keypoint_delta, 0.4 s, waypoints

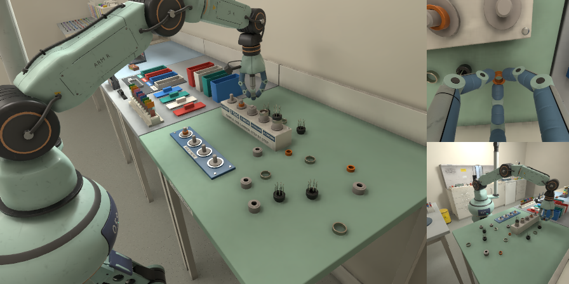R 95 438 963, 0 100 0, 12 0 99, 14, tips 0 -13 146, 13 8 146, -14 8 146. Base. Camera 497, -6 54 84, 99 11 0

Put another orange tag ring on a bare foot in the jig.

R444450445502500514498500486t500505497i492495496m507496496
